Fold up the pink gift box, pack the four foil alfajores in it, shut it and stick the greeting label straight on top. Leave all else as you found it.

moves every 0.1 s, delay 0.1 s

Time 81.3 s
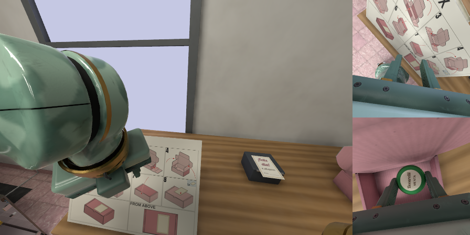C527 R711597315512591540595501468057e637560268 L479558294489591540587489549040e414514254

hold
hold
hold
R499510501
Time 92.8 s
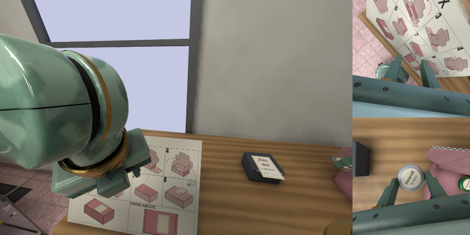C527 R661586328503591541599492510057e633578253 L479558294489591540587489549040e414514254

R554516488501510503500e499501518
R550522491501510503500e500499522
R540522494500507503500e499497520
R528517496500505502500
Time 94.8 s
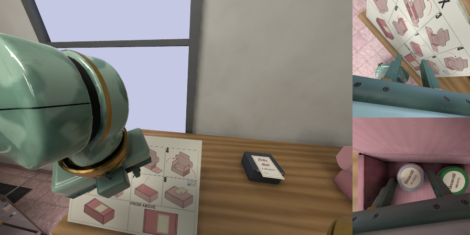C527 R692619323503591542600500492069e631582260 L479558294489591540587489549040e415514254

hold
hold
R499488499
R499474497
R497459495
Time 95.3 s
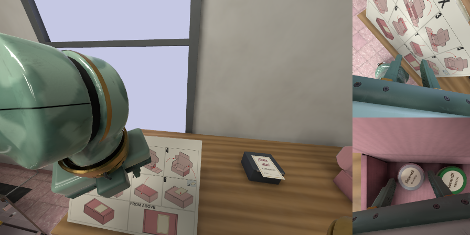C527 R691616322503591542600500492069e631582260 L479558294489591540587489549040e414514254

R493451493499497499500
R481454491496489498500
R467464490492481497500e505488488
R454479495491479497500
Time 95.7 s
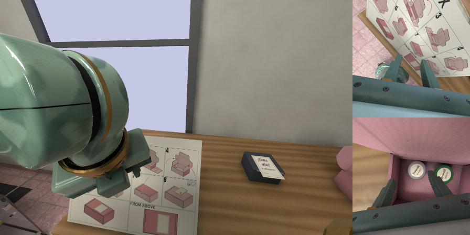C527 R686597319501592539600497503069e634575256 L479558294489591540587489549040e415514254

R447491504491479497500
R445498510492482498500
R445500515494485498500e501496496
R445501517495487498500e502494501
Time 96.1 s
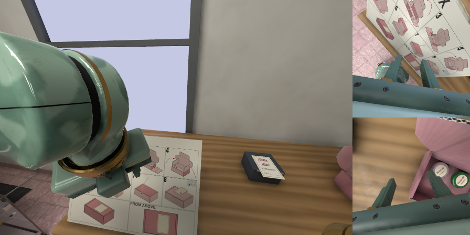C527 R664593321498596527595493530069e635572249 L479558294489591540587489549040e415514254

R445500519495488498500e503492507
R445500519495489498500
R446500519495489499500
R446500519495489499500e504486521
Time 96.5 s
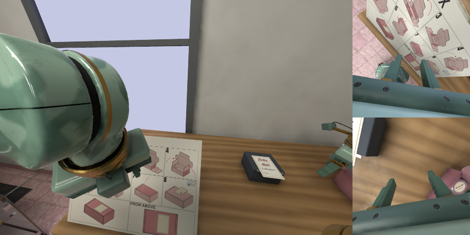C527 R641593329499598520588492546069e636569251 L479558294489591540587489549040e415514254

R446500519495488499500e503486526
R446500519496488499500e502483529
R446500519495489499500e500483534
R446499519495489499500e497483539
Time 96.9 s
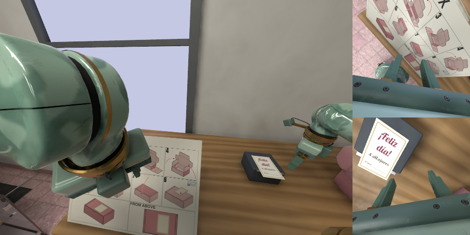C527 R619593337499599513579493561069e637562262 L479558294489591540587489549040e415514254

R447499519495488499500e494484541
R447500518496488500500
R446501517496487500500
R445501515496486501500
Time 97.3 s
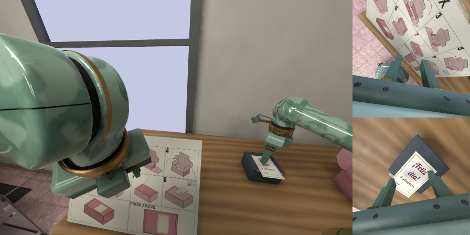C527 R596593345499600505567496574069e635555279 L479558293489591540587489549040e415514254

R444502514497484502500
R444503512498482502500
R444504511498481503500
R443505510499481504500
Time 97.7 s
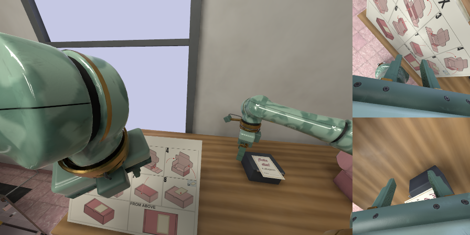C527 R572594350498600500548501588069e626547297 L479558294489591540587489549040e415514254

R443506509499480504500
R443505508500480504500e467488533
R443505508500480505500e464488531
R443505509500479505500e462492529
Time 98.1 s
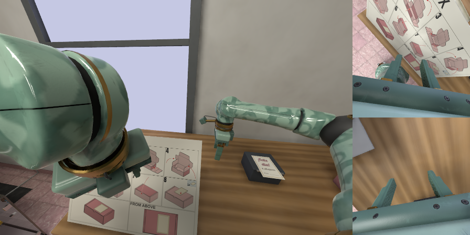C527 R548597354493600496520505598069e613543312 L479558294489591540587489549040e415514254

R444506509500479505503
R443505509501480505500
R443505509501480505500
R443505509501480505500
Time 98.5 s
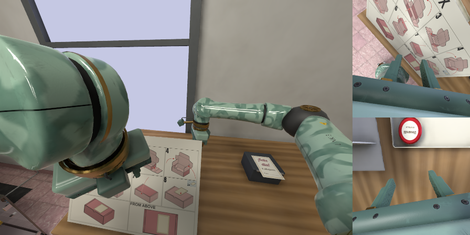C527 R524600357489599493490506599072e596541324 L479558294489591540587489549040e415514254

R443505509502480505500
R443505509502480506500
R445505508502481506500
R454504507502484505500
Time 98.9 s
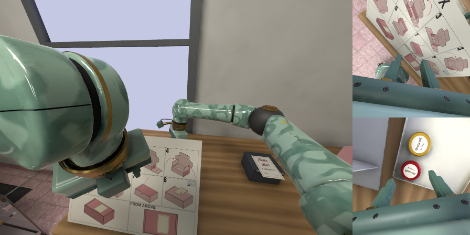C527 R500602360485598490461504592072e575544331 L479558294489591540587489549040e415514254

R467502505502489504500
R483501503502494502500
hold
hold
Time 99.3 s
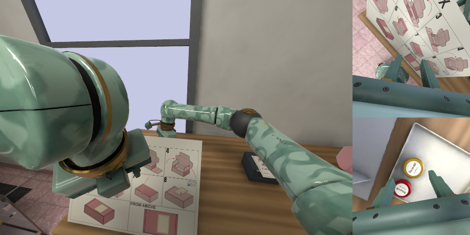C527 R489604362483598489448501586072e561547333 L479558294489591540587489549040e415514254

R500499500
R499501500
R497511500
R496523499
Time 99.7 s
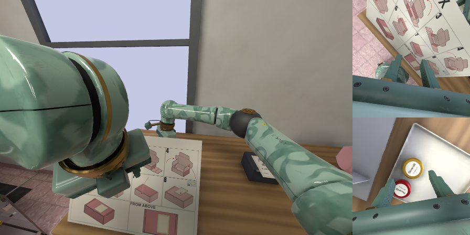C527 R488604362482598489449500586072e561547333 L479558294489591540587489549040e415514254

R494531499
R493532499e492514499
R495525498
R497515499
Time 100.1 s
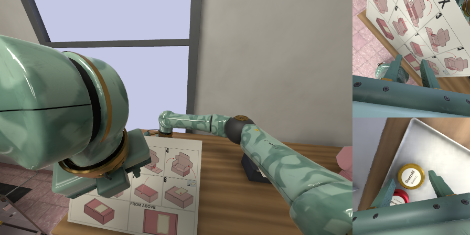C527 R486617362483598489449500586072e558553332 L479558294489591540587489549040e415514254

R499507500
hold
hold
R500500499500500500483
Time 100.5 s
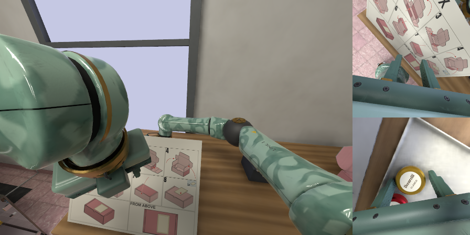C527 R485620362482598490449500586072e557555332 L479558294489591540587489549040e415514254

hold
hold
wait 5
R501489500
R502478500
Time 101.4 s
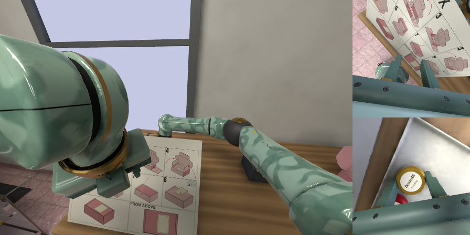C527 R485620362482598490449500586057e557555332 L479558294489591540587489549040e415514254

R502468501
R502465501
R501476501
hold
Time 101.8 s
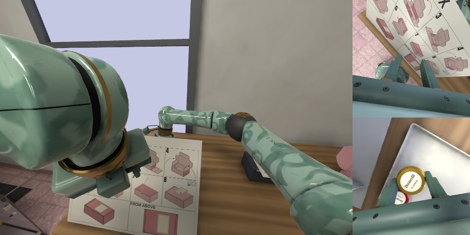C527 R486608362482598490449500586057e559549333 L479558294489591540587489549040e415514254

hold
hold
hold
hold
R511497496499502500500
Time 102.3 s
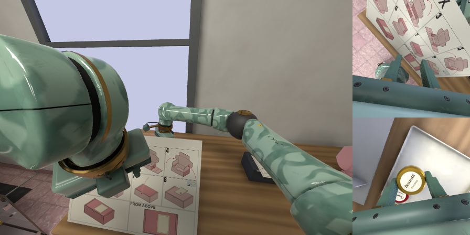C527 R486606362482598490449500586057e559548333 L479558294489591540587489549040e415514254

R524495493499505500500
R540492490500509499500
R550491487499511498500e551489493
R554490485499512498500e555488488
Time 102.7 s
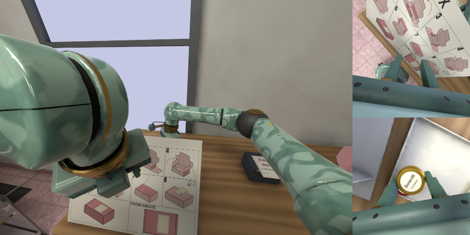C527 R495605360482598490455501589057e569547332 L479558294489591540587489549040e415514254

R555490485498513498500
R556490485498513498500
R555490485498512498500
R555490485498512498500
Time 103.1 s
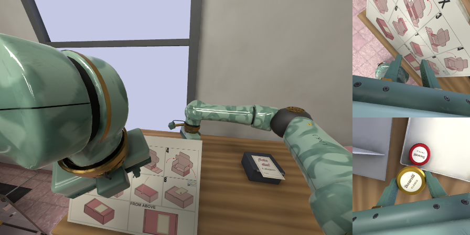C527 R518601354483598492472502596057e592543326 L479558294489591540587489549040e415514254

R555490485498512498500
R555490485499512498500
R555490485499512498500
R555490485498512499500
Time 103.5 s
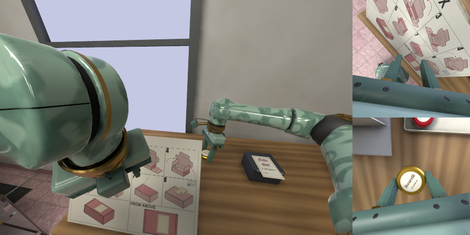C527 R541597348483598494489504599057e612544313 L479558294489591540587489549040e415514254

R555489486498512499500
R555490485499513498500
R555490485499513498500
R555491485499513498500
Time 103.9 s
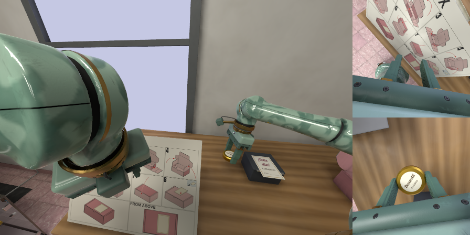C527 R564592342484599496508505600057e627547296 L479558294489591540587489549040e414514254

R555491485498513498500e518512461
R555492485498513498500e514513462
R555494485499514498500e511511463
R556495484499516497500e508507464
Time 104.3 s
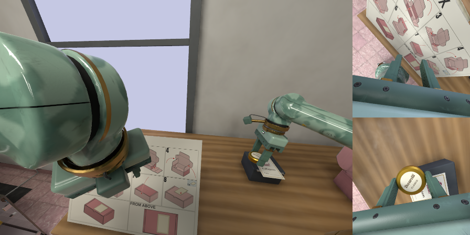C527 R588589336485599497526507596057e635552279 L479558293489591540587489549040e415514254

R556497483499517497500e507505464
R556498483499518497500e505504466
R556499483499518497500e503503469
R556500482499519497500e502498471
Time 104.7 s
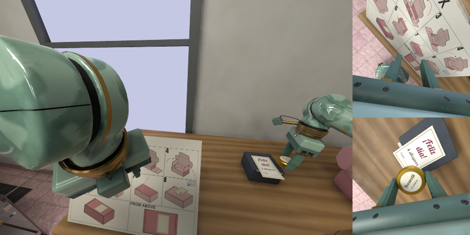C527 R611588330487599500549506587057e638556264 L479558294489591540587489549040e414514254

R556500482499519497500e502492472
R556499482500519497500e501493477
R556499482500519497500e499500480
R556500483500519498500e499502487
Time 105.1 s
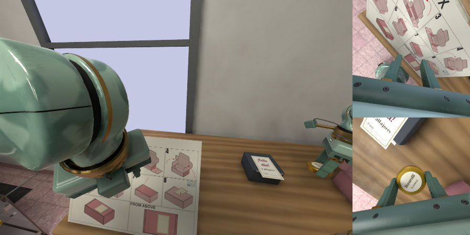C527 R634589323490600502571505571057e639555253 L478559294489591540587489549040e414514255

R556500483500519498500e499502490
R556500482501519498500e499503493
R556502481501519497500e499505497
R555504482502519497500e499508500
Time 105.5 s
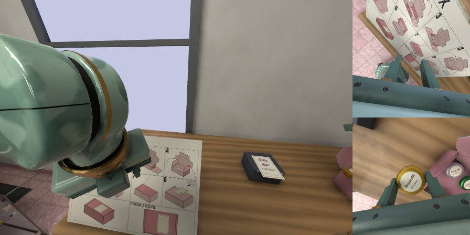C527 R658588316493600505587504549057e638555248 L479558293489591540587489549040e414514254

R555506481502519498500e499509505
R554509480503519498500
R553511480504519498500
R553513480505519498500
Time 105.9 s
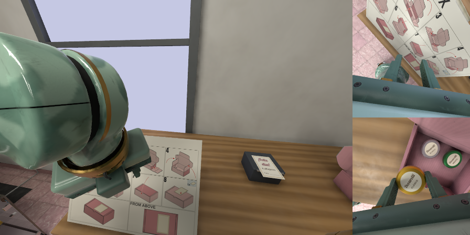C527 R681591308496599509597502523057e638558250 L479558293489591540587489549040e415514254

R551514480505518498500
R541512484504515499500e501495525
R530509488502511499500
R516505493501506498500
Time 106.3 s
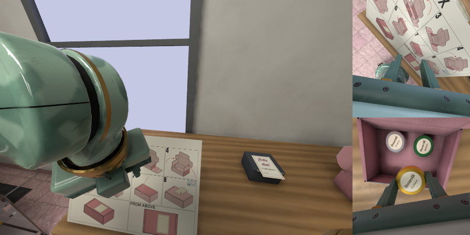C527 R701597301499599517600501498057e638557259 L479558293489591540587489549040e414514254

R506501497500503498500
hold
R501499500
hold
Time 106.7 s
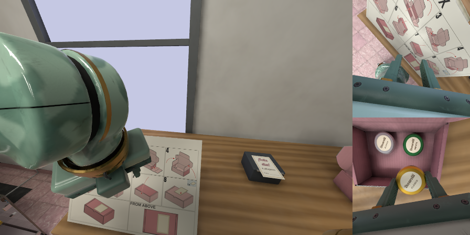C527 R705598299501598517600500492057e638556262 L479558293489591540587489549040e415514254

hold
R501510502
R502522504
R503530505500499500500
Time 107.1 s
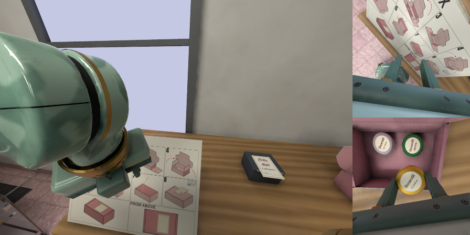C527 R705601300501598517600500492057e638556263 L479558294489591540587489549040e415514254

R502533504
R501531502
R500526500
R500518499
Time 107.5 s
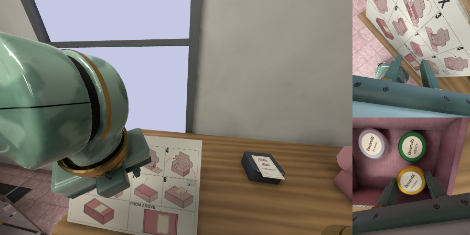C527 R706615302501598517600500493057e637559267 L479558293489591540587489549040e415514254

R500511499500500500512
R500504499
hold
hold
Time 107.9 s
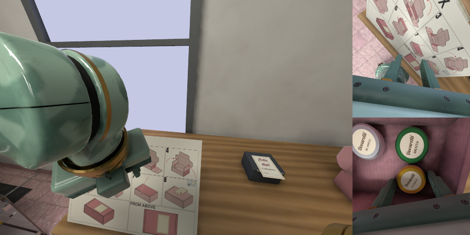C527 R706619301501598517600500493069e637561269 L479558293489591540587489549040e415514254

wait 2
R500500500
R500498499
R500488498
R499476497
R495461496
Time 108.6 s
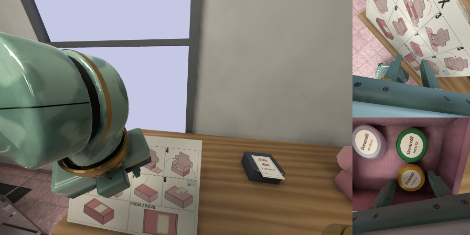C527 R706616301501598517600500493069e637561268 L479558293489591540587489549040e414514254

R490452498
R477456504499500500500
R463467512498500501500
R453481517498500501500e499510474
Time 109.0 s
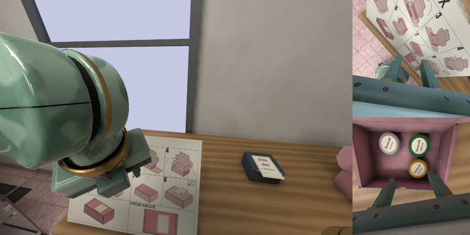C527 R699598302502599516600499493069e638561259 L479558294489591540587489549040e415514254

R449490521498499501500
R447496522497499502500
R446497523
R446498523498500503500e501492494
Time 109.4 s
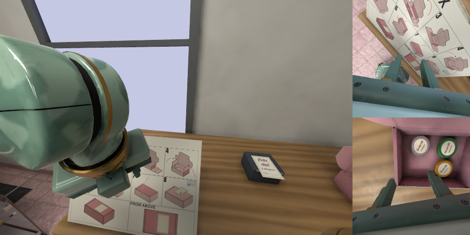C527 R678594311502599513600499493069e637564249 L479558294489591540587489549040e415514254

R446498522498499503500e502491501
R447497522497499503500e502489504
R447497522e503486509
R447497523498500502500e503485513
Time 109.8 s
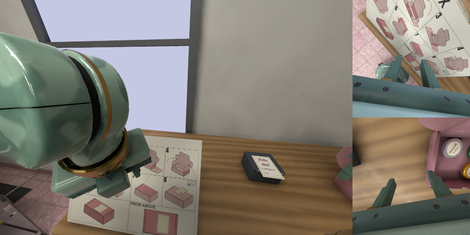C527 R655592320500600509600500494069e638560247 L479558293489591540587489549040e415514254

R447497523497500502500e503485519
R447498522497501502500e502486522
R446499521498502502500e501487524
R445500520498503502500e499490529
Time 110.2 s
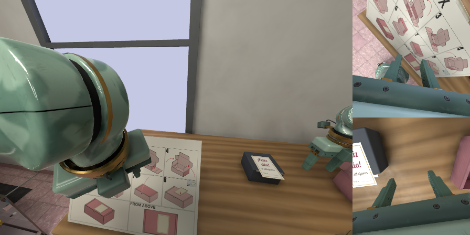C527 R633592329499600505600501493069e639554255 L479558294489591540587489549040e414514254

R445500519498504502500e498490531
R445502518498505501500e496491534
R445502517498506501500e494491536
R445502517497507502500e491495540
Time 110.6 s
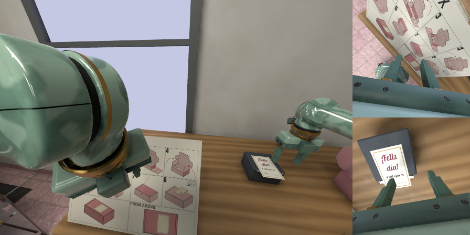C527 R610592337498600502599502486069e638549267 L479558294489591540587489549040e415514254

R445502517497507502500
R446503517498507501500
R446503516498507501500
R446502516498508501500
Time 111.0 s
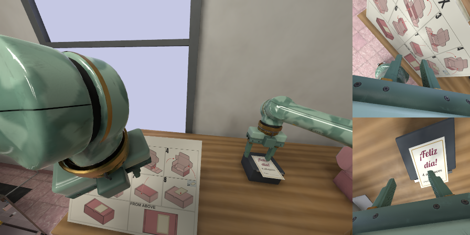C527 R587594344497600498597502475069e633547285 L479558294489591540587489549040e415514254

R446503516498508501500
R445504515499509501500
R445504513499511500500
R445505511500514500500
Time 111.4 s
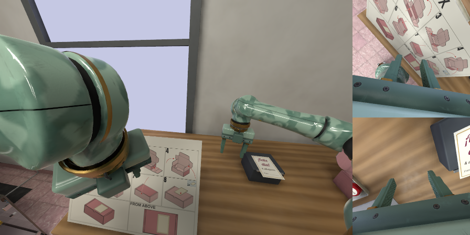C527 R563595351496600495593502463069e622547304 L479558294489591540587489549040e415514254

R445506510501515499500
R445507508501517499500
R445507507501518498503
R445508506502519498500e457497526
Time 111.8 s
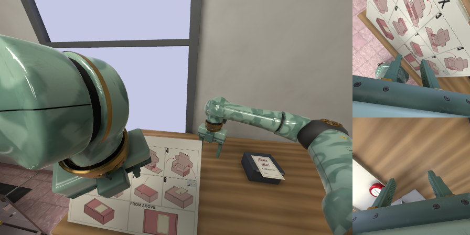C527 R540598354497600496582500442070e606549318 L479558294489591540587489549040e415514254

R445508507503519499500
R445508507503519499500
R447507507502518499500
R456506505502515499500
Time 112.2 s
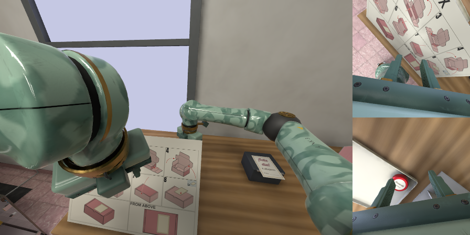C527 R516602357500600498562499422072e586548328 L479558294489591540587489549040e415514254

R469504504502511500500
R484501502
hold
R500499501501500500500
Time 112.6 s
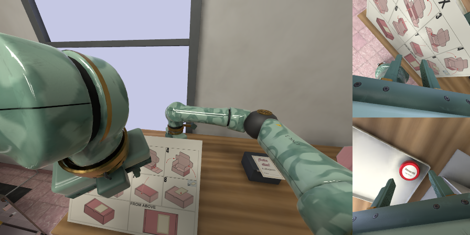C527 R505603358500600499552499414072e572547332 L479558294489591540587489549040e415514254

hold
R500500500
hold
hold
hold
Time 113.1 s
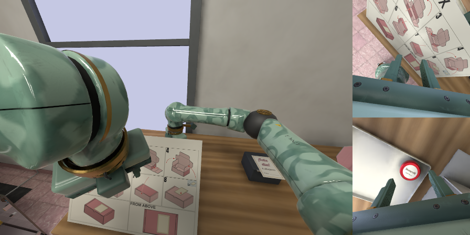C527 R505603358500600500552500414072e572547332 L479558294489591540587489549040e415514254

R501500500
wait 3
R499511499
R498524499
R497532500
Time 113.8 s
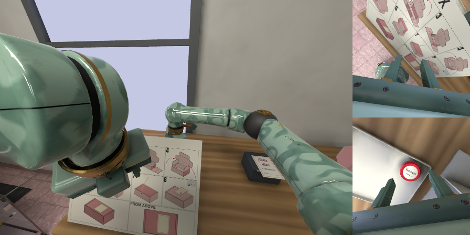C527 R505605358500600500552500414072e572548332 L479558294489591540587489549040e415514254

R497533500
R497526500
R498516499
R499511500500500501482
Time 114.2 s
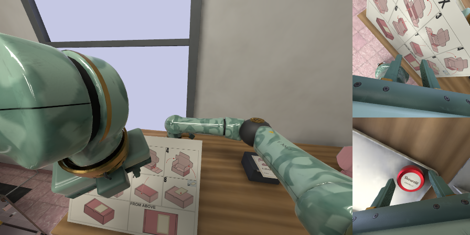C527 R504618359501600500552499414072e570555332 L479558294489591540587489549040e415514254

hold
hold
hold
hold
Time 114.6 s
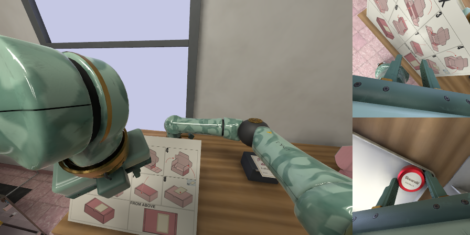C527 R503618359502600498552498415057e569555333 L479558294489591540587489549040e414514255

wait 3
R498500503
R498488503
R498473502
R500464499
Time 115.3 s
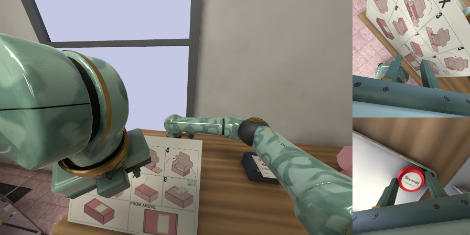C527 R504616358501600498552498414057e570554331 L479558293489591540587489549040e415514254

R501475499
R500491500
hold
hold
